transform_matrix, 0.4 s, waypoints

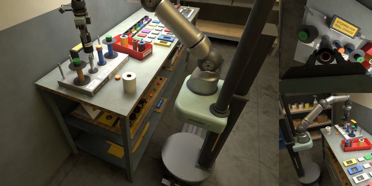R 686 99 1124, 0 0 -100, 48 -88 0, 55. Base. Camera 24 815 1546, 32 -67 -67, -91 -42 -1
matrix: 0.877 0.481 0.000 0.686 0.481 -0.877 0.000 0.099 0.000 0.000 -1.000 1.124; gripper: 0.055
base: 0.000 0.000 0.000

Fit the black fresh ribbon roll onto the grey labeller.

matrix: 0.878 0.478 -0.001 0.686 0.478 -0.878 0.001 0.100 -0.001 -0.001 -1.000 1.045; gripper: 0.050
